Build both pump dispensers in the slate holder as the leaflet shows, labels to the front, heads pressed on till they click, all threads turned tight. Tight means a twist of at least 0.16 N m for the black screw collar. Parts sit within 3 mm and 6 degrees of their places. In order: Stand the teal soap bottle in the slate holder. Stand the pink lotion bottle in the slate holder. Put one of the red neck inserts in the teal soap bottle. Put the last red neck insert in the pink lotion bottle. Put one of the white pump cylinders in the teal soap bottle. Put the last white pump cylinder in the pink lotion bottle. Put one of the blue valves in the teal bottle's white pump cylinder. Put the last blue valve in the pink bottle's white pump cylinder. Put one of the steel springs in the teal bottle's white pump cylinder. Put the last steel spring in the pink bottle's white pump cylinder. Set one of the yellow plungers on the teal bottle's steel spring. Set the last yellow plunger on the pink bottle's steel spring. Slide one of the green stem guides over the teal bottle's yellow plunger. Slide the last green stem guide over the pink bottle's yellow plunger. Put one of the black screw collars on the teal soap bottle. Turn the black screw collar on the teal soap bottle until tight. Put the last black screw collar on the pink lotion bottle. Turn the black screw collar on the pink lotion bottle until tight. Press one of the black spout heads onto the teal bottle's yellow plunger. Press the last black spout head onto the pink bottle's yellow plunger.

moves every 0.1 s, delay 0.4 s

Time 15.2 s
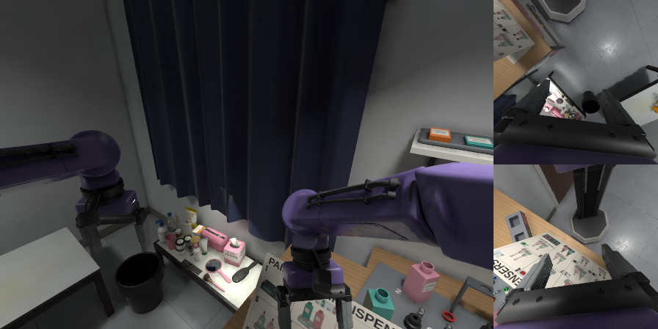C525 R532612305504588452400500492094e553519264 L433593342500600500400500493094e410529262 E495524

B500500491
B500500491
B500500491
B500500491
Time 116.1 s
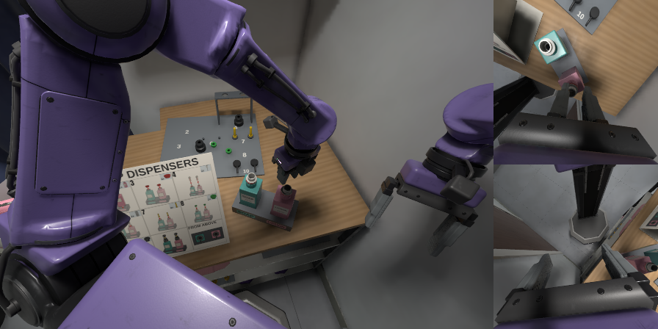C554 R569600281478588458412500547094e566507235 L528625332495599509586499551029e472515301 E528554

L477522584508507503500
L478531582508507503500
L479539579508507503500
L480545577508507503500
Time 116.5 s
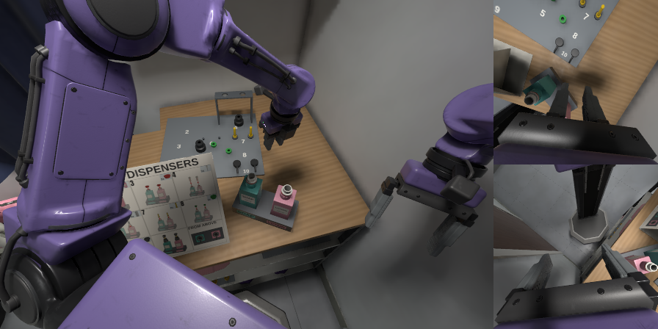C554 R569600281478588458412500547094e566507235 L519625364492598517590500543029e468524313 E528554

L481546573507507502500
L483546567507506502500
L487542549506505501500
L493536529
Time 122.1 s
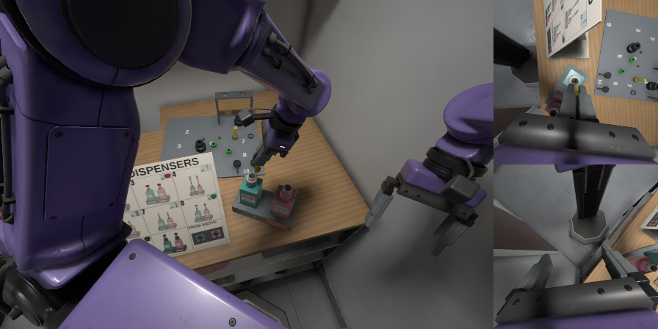C554 R569600281478588458412500547094e566507235 L509615334465594499496499600009e479512290 E528554

L494506500
L488513500501500500500
L487520500
L492522499
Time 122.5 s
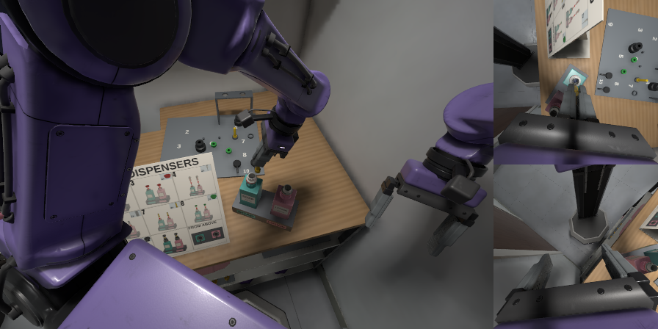C554 R569600281478588458412500547094e566507235 L509615334466594498496500600009e479512290 E528554

L497522499
L499520500
L500513500500500499500
L500507500
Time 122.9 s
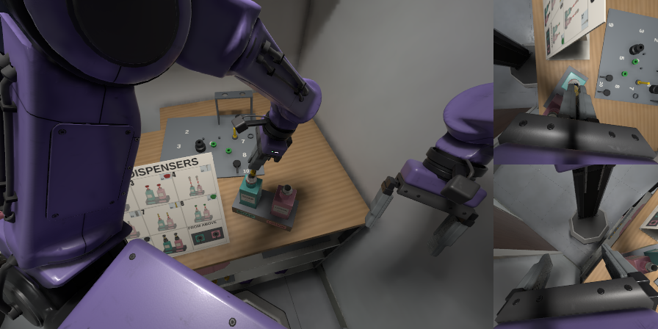C554 R569600281478588458412500547094e566507235 L505621334466594499496500600009e479513291 E528554

hold
hold
hold
hold
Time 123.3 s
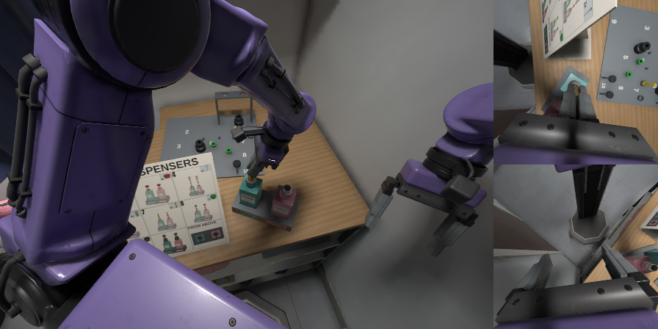C554 R569600281478588458412500547094e565507235 L505626334466594499496500600009e481515293 E528554

L500500500500500500512
L500500500
hold
hold
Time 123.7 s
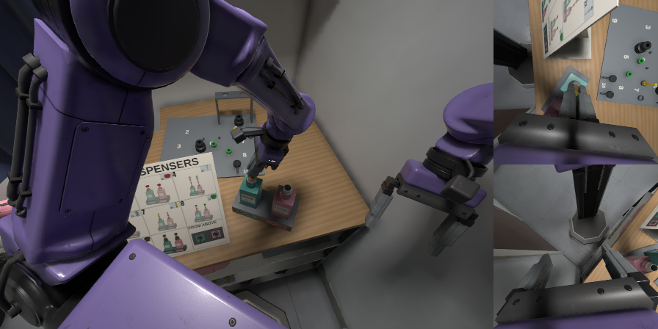C554 R569600281478588458412500547094e566507235 L505626334466594499496499600009e481515293 E528554

L500497500
L500485500
L499472504500502500507
L495467521500510500500
L490470542500520500500
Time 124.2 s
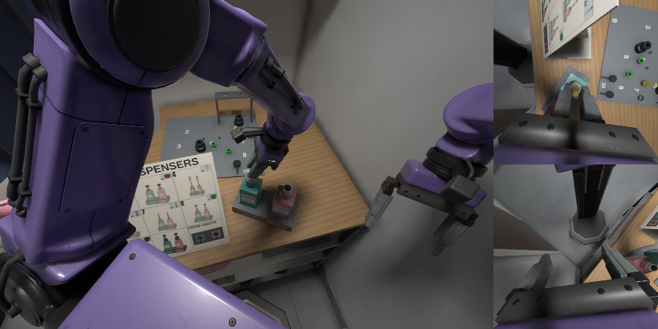C554 R569600281478588458412500547094e566507235 L505626334467594499496499600021e481515293 E528554

L486478562500530501500
L484486574500536501500
L483496579500538501500
L483506579500539500500
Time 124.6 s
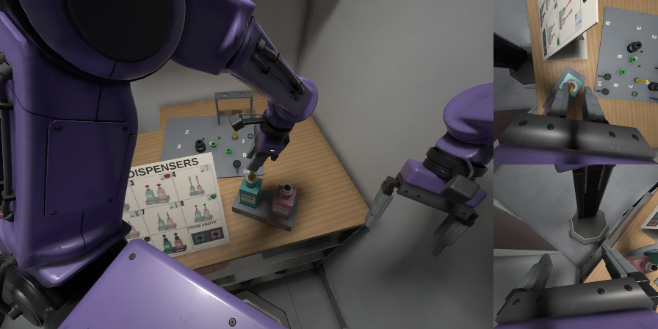C554 R569600281478588458412500547094e566507235 L504616340467594502505499600028e475512293 E528554

L484520575501537500500
L485532571501536500500
L487544566501533500500
L488552561501531500500
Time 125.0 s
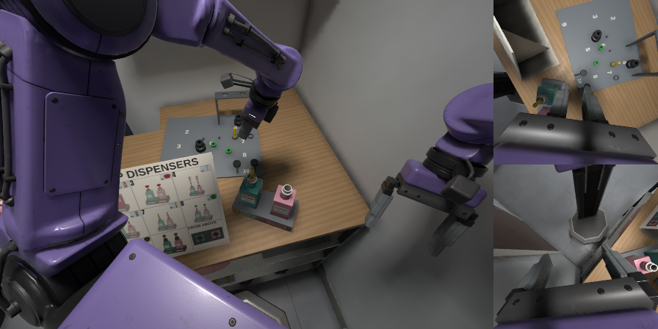C554 R569600281478588458412500547094e566507235 L498613365470594515546501589028e467516304 E528554

L489556558502529500500
L490557555502528500500
L491555550502526499500
L492553543501523499500
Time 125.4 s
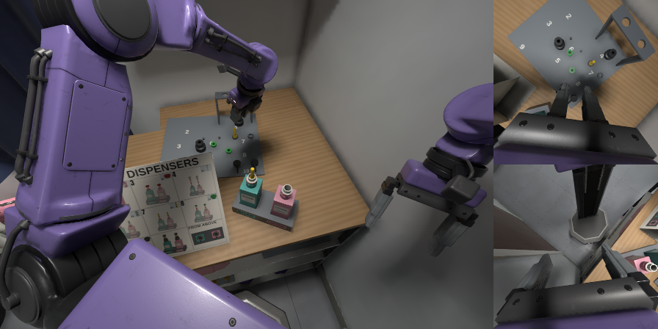C554 R569600281478588458412500547094e566507235 L494626388478594525577501564028e462529320 E528554

L494545530501516499500
L497536516
L500521506
L502510501
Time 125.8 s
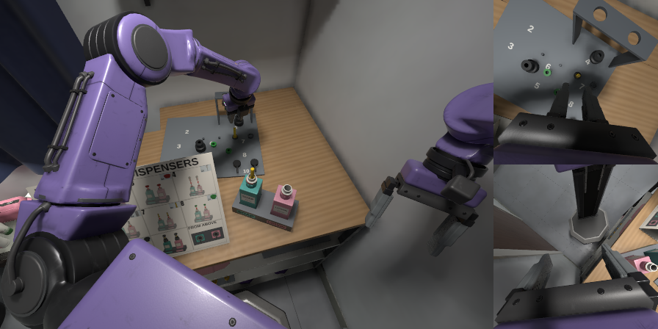C554 R569600281478588458412500547094e566507235 L491643404486594530592501540028e459543329 E528554

hold
hold
hold
L500510500
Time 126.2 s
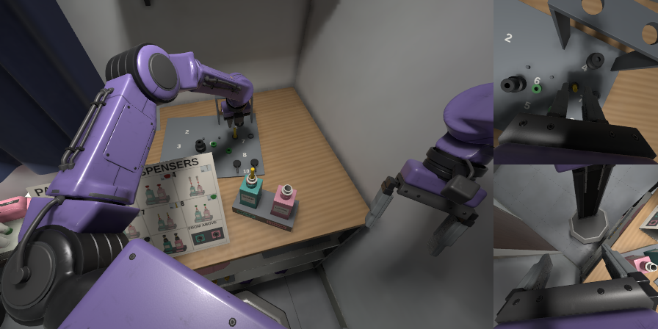C554 R569600281478588458412500547094e566507234 L490654410489594532595500530028e459555333 E528554

L500518500
L500525499
L500524500
L500516500
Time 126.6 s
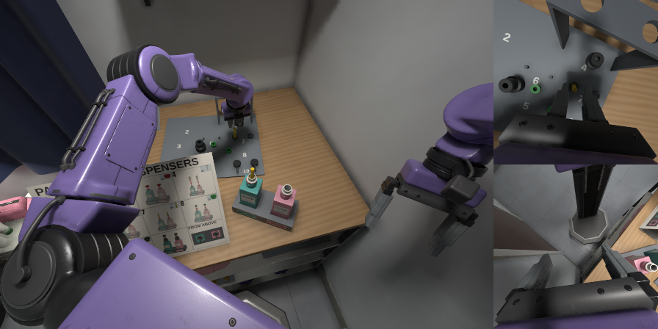C554 R569600281478588458412500547094e566507235 L490654410490594532595500530028e459556333 E528554

L500508500
hold
L500500499500500500472
hold
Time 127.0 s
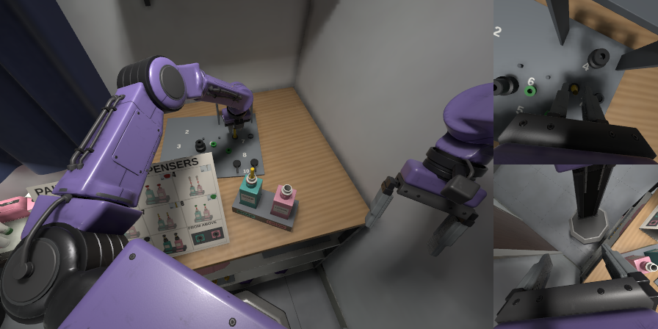C554 R569600281478588458412500547094e566507235 L490663410490594532595500530028e461562334 E528554

hold
hold
hold
hold
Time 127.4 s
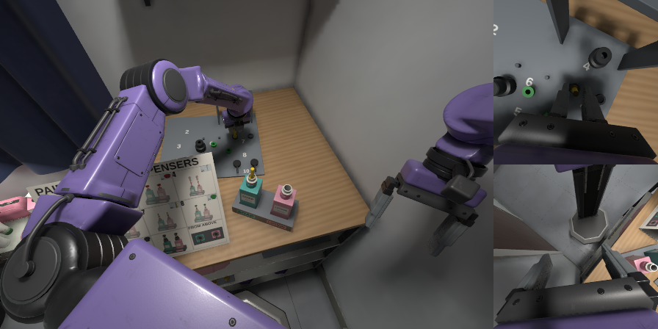C554 R569600281478588458412500547094e566507235 L490663410490594532595500530011e461562334 E528554

L500484500
L501467498500501500500e490477497
L506448488500505500500
L512440473500509500500
L519439456500515500500
L524442443500519500500
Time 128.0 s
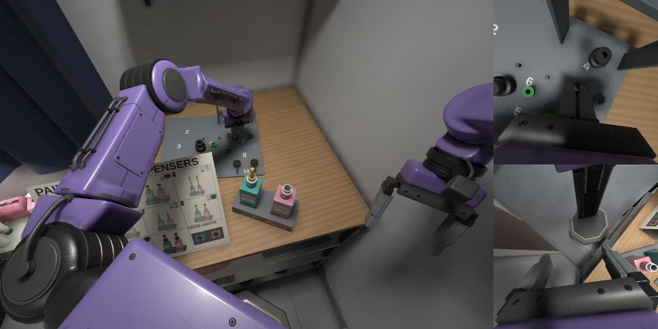C554 R569600281478588458412500547094e566507235 L490663410490594532595500530009e461561334 E528554

L527447435499522501500
L528450431499523501500e478452468
L530455429498524501500
L531460426499525500500
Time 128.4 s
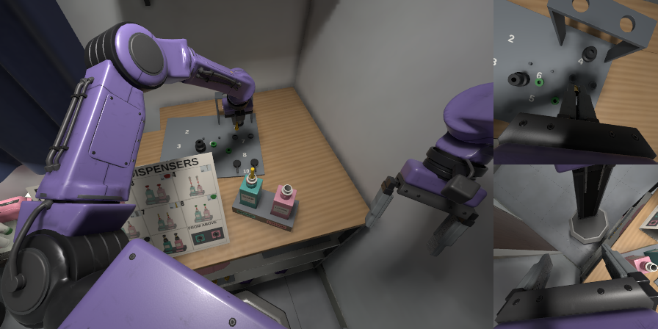C554 R569600281478588458412500547094e566507235 L493644403493594534598499522009e456544330 E528554

L533467423499526500500
L534474420499527500500
L535482418499528501500
L535489417499528501500
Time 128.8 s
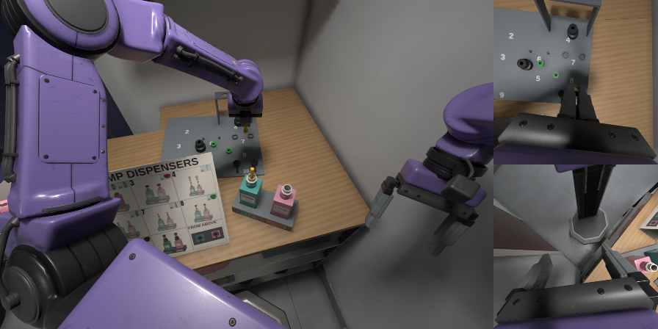C554 R569600281478588458412500547094e566507235 L502626381502594535600500495009e448526319 E528554

L534496419499528500500
L532500423499526500500
L526502437498521500500e508497495
L519502454499516500500e507499499
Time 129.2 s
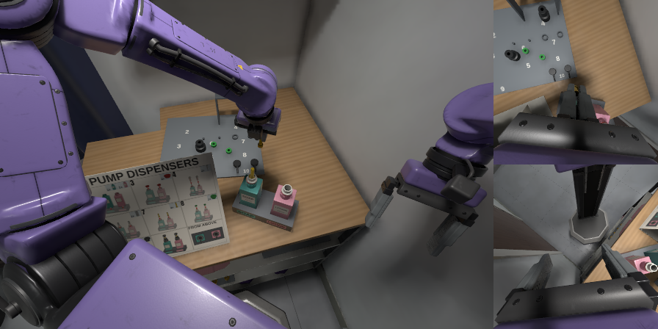C554 R569600281478588458412500547094e566507235 L515616351513594532592501461009e445515307 E528554

L510501474e502501502
L505501488e501500501
L501501496e500501501
L500500499499501500500e500501500
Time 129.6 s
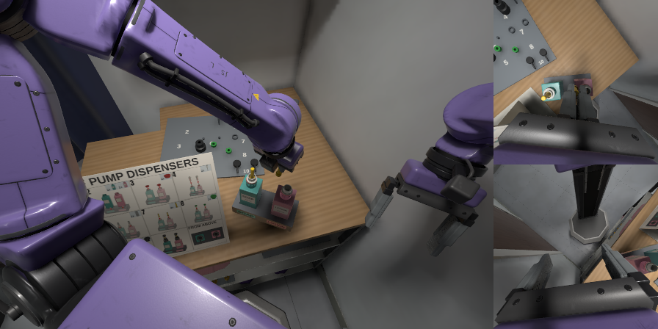C554 R569600281478588458412500547094e566507235 L524615329521594528579501439009e447513303 E528554

hold
hold
hold
L505507505500500499500
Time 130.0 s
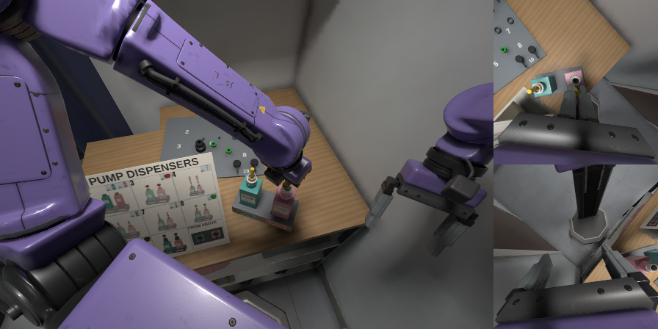C554 R569600281478588458412500547094e566507235 L527616322523594526574500433009e448513304 E528554

L510514509501500498500
L510520510
L507522506
L502521502
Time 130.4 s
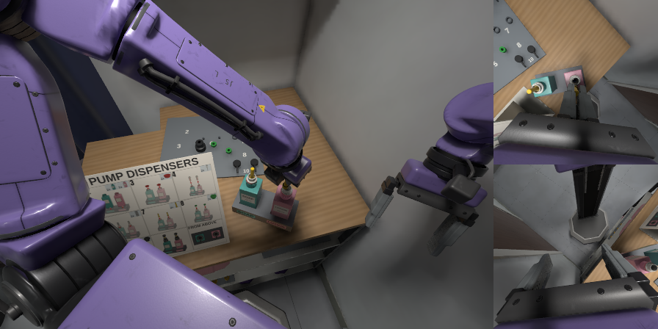C554 R569600281478588458412500547094e566507235 L527615322523594525573500432009e448513304 E528554

L500520500
L499513500
hold
hold
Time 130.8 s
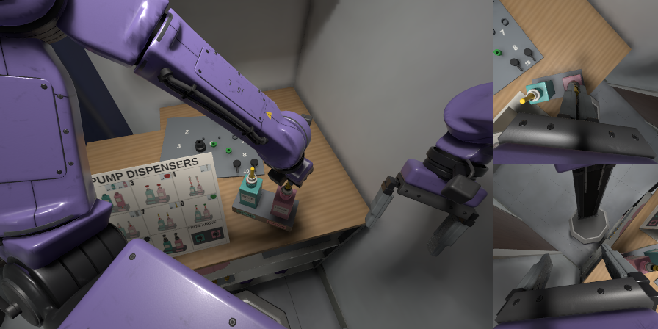C554 R569600281478588458412500547094e566507235 L530622325524594525573499432009e455514305 E528554

hold
hold
L500501500500500500512
hold
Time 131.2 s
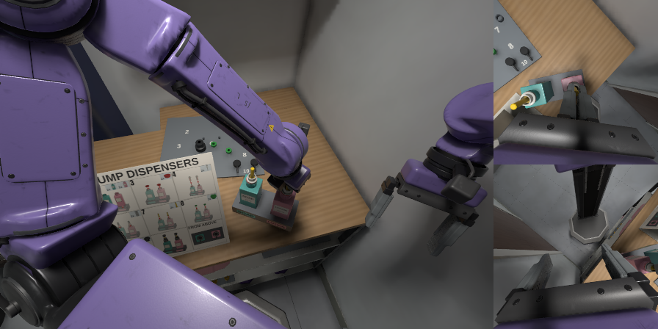C554 R569600281478588458412500547094e566507235 L530626325525593526574499432009e458515306 E528554

hold
hold
L500491500
L500476500
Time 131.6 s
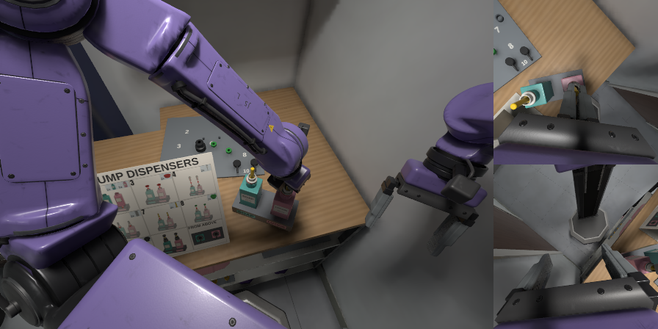C554 R569600281478588458412500547094e566507235 L530626325525593526574499432020e458515306 E528554

L492466511499494501520
L478466529496483503500
L464474549493472505500
L455482562491465505500e474508509
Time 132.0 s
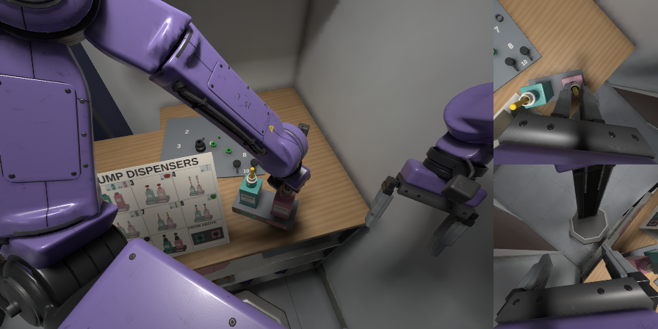C554 R569600281478588458412500547094e566507235 L530626325524594526574499432021e458515305 E528554

L452494568490461505500e482511513
L451506568490460504500
L452521566490461503500
L455534561491464502500
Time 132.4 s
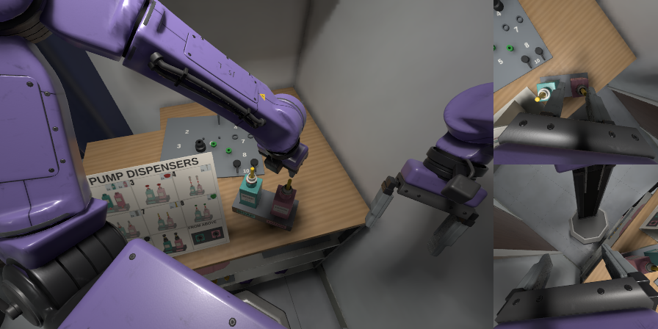C554 R569600281478588458412500547094e566507235 L524615333518595526583499444041e447514306 E528554

L459547556491467501500
L463557552492470500500
L465563549493471499500
L467566547494472499500
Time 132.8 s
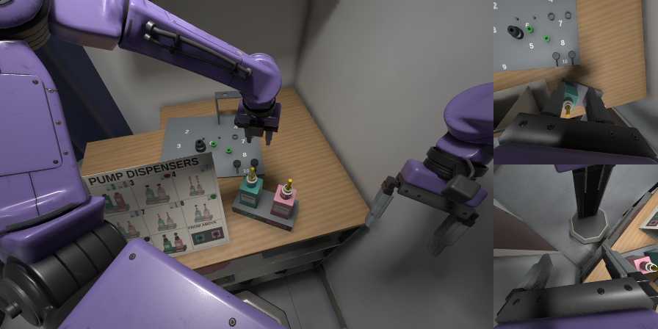C554 R569600281478588458412500547094e566507235 L508615355504598518599499486041e442519311 E528554

L469565544495474499500
L472563539495476498500
L478557530497481498500
L486547519
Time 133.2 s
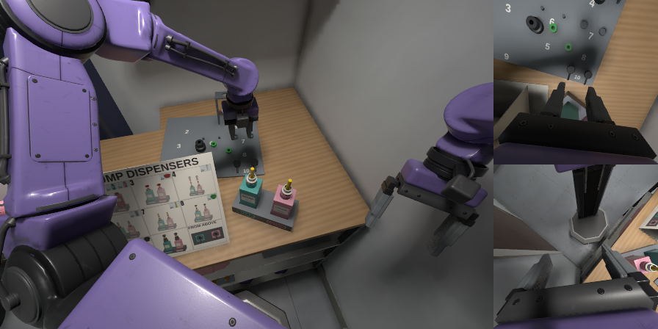C554 R569600281478588458412500547094e566507234 L494635375499600507596500527041e446535325 E528554

L494532509500495499500
L498517503
hold
hold
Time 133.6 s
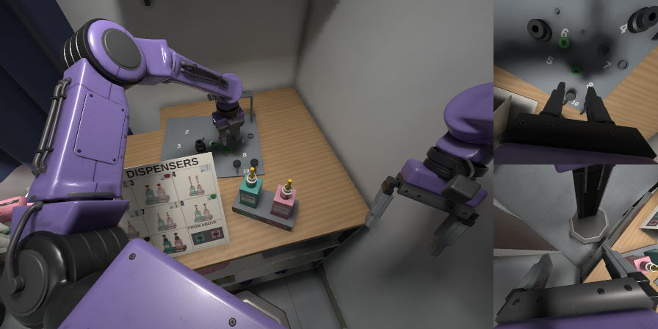C554 R569600281478588458412500547094e566507234 L485656388500600500586501552041e448552333 E528554

hold
hold
hold
L500509500
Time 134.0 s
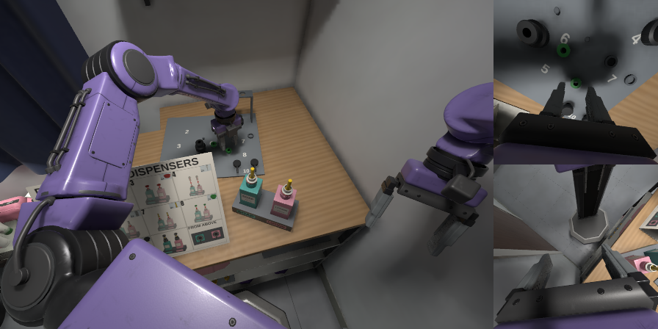C554 R569600281478588458412500547094e566507235 L484662389500600500584500554041e449555334 E528554

L500518500
L499525500
L499523501
L499516501
L500507500
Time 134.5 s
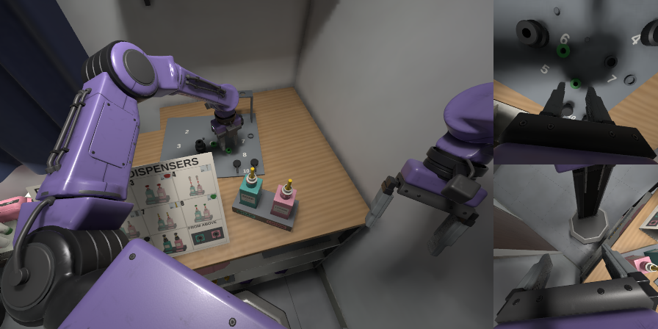C554 R569600281478588458412500547094e566507235 L484664389500600500584500554041e450557334 E528554

hold
L500500499500500500478
L500500500
hold
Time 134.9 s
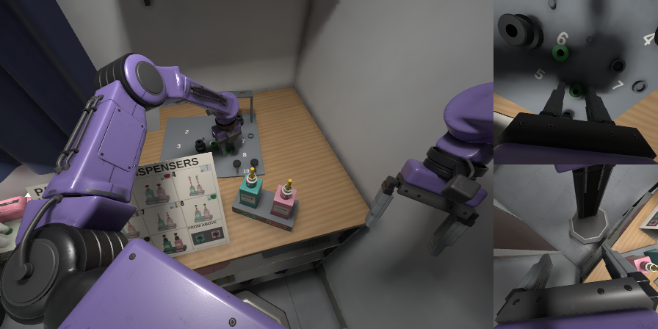C554 R569600281478588458412500547094e566507234 L484671389500600500584500554041e451561335 E528554

hold
hold
L500500500501500500495
hold
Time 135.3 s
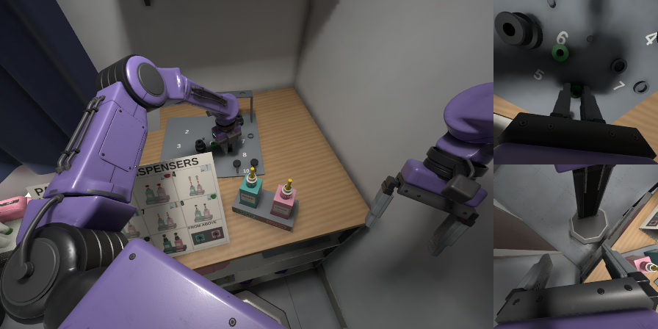C554 R569600281478588458412500547094e566507235 L484671389500600500584500553022e451561335 E528554

hold
hold
L500486500
L501471499
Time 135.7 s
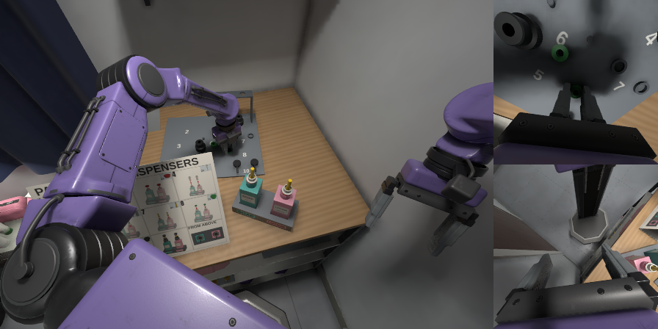C554 R569600281478588458412500547094e566507235 L484671389500600500585500553022e451561335 E528554

L503450494500501500500
L505438486499503500500
L509432475499507500500e482449481
L513431465499509501500e482448476
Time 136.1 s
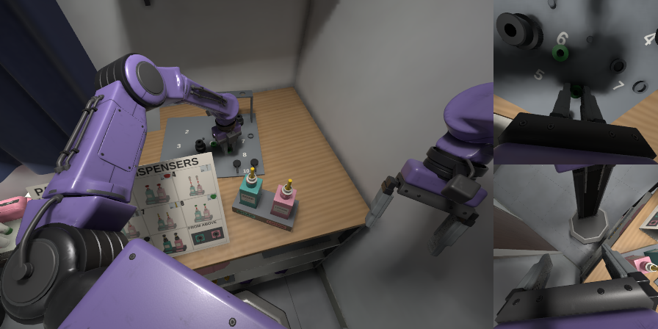C554 R569600281478588458412500547094e566507234 L484669389500600501585500553022e451561335 E528554

L516433459499511501500
L517434456499512501500
L519438451499513500500
L520443446499515500500
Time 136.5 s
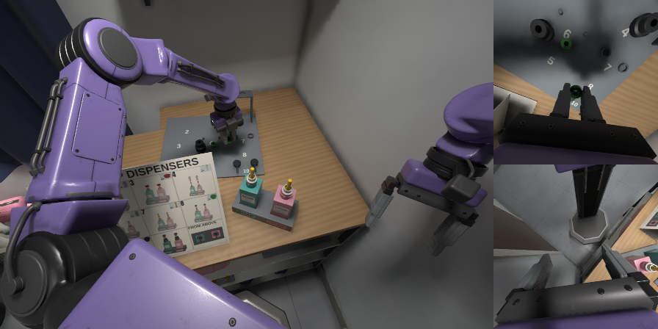C554 R569600281478588458412500547094e566507235 L486649384501600501587499550022e446546331 E528554

L523453439499517500500
L525463434499518501500
L526476432499518501500
L525487434499518501500
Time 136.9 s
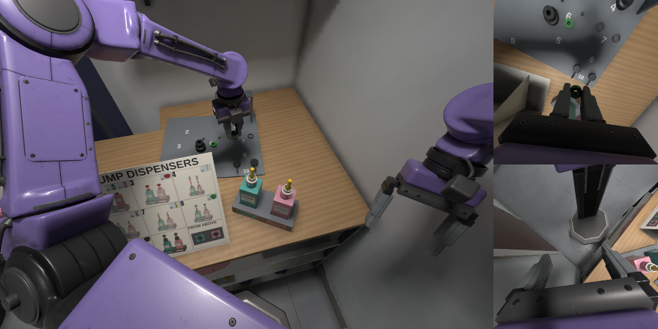C554 R569600281478588458412500547094e566507235 L493624367501600501594499535022e439526318 E528554

L521496446499515500500
L515500460499511500500
L509501478499506500500
L504500490
